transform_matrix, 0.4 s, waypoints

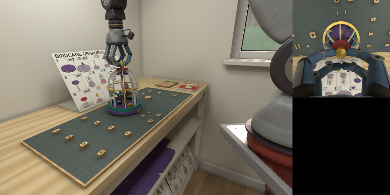R 724 -403 1008, 0 0 -100, 62 79 0, 20, tips 19 -19 131, 18 18 131, -18 8 127, -18 -7 127. Base. Camera 641 311 1105, -4 -94 -33, -100 5 -2
matrix: -0.787 0.617 0.001 0.724 0.617 0.787 -0.004 -0.403 -0.003 -0.002 -1.000 1.008; gripper: 0.020; thumb: 0.019 -0.019 0.131; index: 0.018 0.018 0.131; middle: -0.018 0.008 0.127; ring: -0.018 -0.007 0.127
base: 0.000 0.000 0.000

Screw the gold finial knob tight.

matrix: -0.097 0.995 0.000 0.713 0.995 0.097 0.000 -0.410 0.000 0.000 -1.000 1.007; gripper: 0.006; thumb: 0.019 -0.016 0.130; index: 0.018 0.013 0.129; middle: -0.018 0.014 0.130; ring: -0.018 -0.013 0.130
